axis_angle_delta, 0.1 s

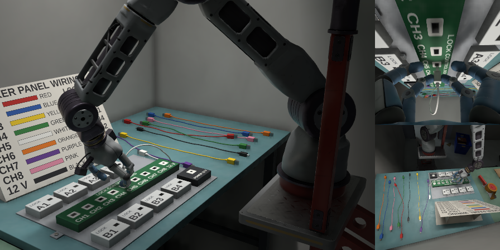R 741 208 48, 1 -51 -86, 100 0 1, 47, tips 18 -31 131, 18 32 130, -18 13 145, -18 -14 145. Base. Camera 50 986 533, 50 -81 -31, -85 -53 1

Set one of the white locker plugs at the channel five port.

position: -0.1 0.0 -0.9; rotation: -0.42 0.45 -0.79 0.6; gripper: 4.7; thumb: 0.0 0.0 0.0; index: 0.0 0.0 0.0; middle: 0.0 -1.3 -0.5; ring: 0.0 1.3 -0.6
base: 0.0 0.0 0.0
